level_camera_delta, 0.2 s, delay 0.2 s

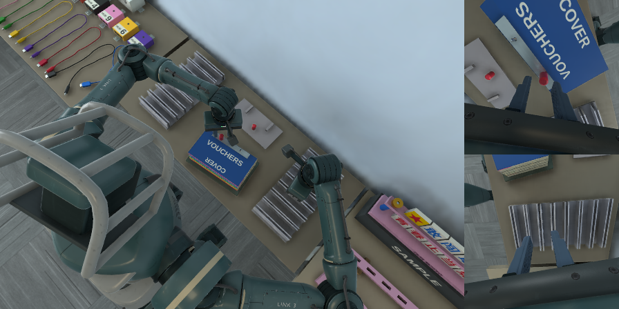R 215 849 201, -8 100 6, 57 0 82, 31. L 6 918 390, -1 100 0, -99 -1 -11, 33. Base. Camera 1807, 4 95 32, 100 -4 0

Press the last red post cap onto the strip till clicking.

R500500500 L552489532499500500500 B500500500
